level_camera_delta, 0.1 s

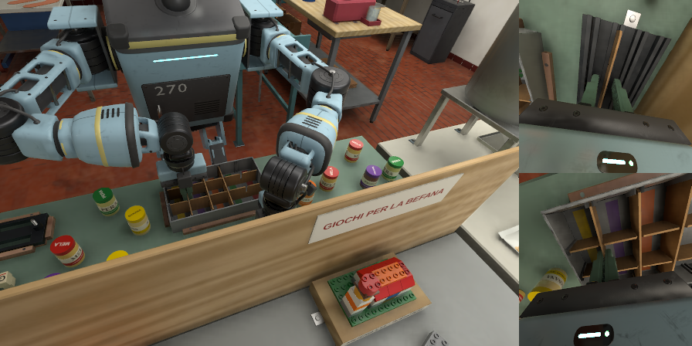R -161 592 483, 0 100 0, 94 0 35, 2. L 64 590 357, -1 100 -1, 35 0 -94, 25. Base. Camera 631, 4 72 70, 100 -6 0

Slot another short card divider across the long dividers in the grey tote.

R500504500500500500515 L500500499 B500500500
